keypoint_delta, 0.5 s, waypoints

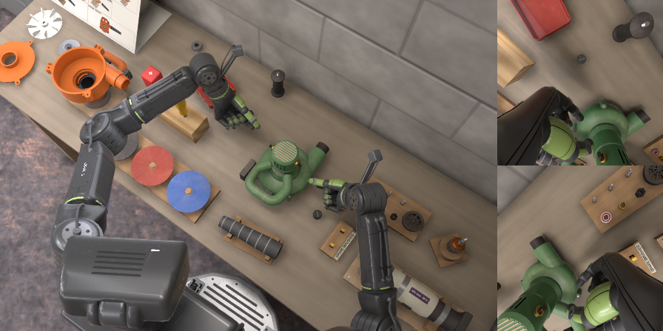R 118 1232 413, -78 47 42, 52 86 -1, 19, tips 15 21 125, 15 67 126, 6 44 74, -10 41 66, -21 39 59. L -49 1215 579, 68 48 -55, 34 -88 -33, 19, tips 15 -21 125, 15 -68 125, 6 -43 75, -10 -40 66, -22 -39 60. Base. Camera 1363, -5 93 36, 100 5 0

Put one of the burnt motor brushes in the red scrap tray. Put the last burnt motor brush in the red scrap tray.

R497528499515404544474377545t501525494i503477493m500500496r500500497l500500498 L493524463514402499540373473t503472492i504525492m500500496r500500497l501500497 B500500500
